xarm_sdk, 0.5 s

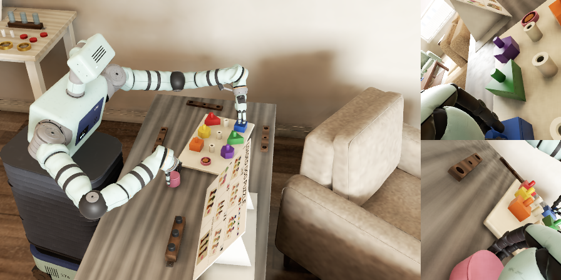R 503 -27 33, 0 0 -100, 4 100 0, 60, tips 13 4 105, 17 77 106, 3 76 105. L 658 372 63, 3 -1 -100, -51 86 -2, 7, tips 13 -28 105, 18 -47 105, 3 -50 105. Base. Camera 1057 -1238 1260, -25 74 -62, 95 32 1
right.set_servo_cartesian([503.3, -27.1, 32.8, 179.8, -0.1, 177.5])
right.set_gripper_position(638)
right.move_thumb(12.9, 3.5, 104.9)
right.move_index(17.2, 76.8, 105.6)
right.move_middle(3.3, 76.4, 105.2)
left.set_servo_cartesian([658.1, 372.1, 62.8, -178.6, 1.3, -149.4])
left.set_gripper_position(79)
left.move_thumb(13.1, -28.2, 104.5)
left.move_index(17.8, -46.8, 105.1)
left.move_middle(3.0, -49.8, 105.3)
base.move(0.0, 0.0, 0.0)

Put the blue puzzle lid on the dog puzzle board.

right.set_servo_cartesian([503.6, -27.0, 33.2, 179.8, -0.1, 177.5])
right.set_gripper_position(558)
right.move_thumb(12.9, 5.7, 104.9)
right.move_index(18.1, 71.7, 105.7)
right.move_middle(3.3, 69.9, 105.4)
left.set_servo_cartesian([658.1, 372.2, 61.8, -178.7, 1.3, -149.4])
left.set_gripper_position(106)
left.move_thumb(13.1, -27.1, 104.5)
left.move_index(17.9, -48.8, 105.1)
left.move_middle(3.1, -50.9, 105.2)
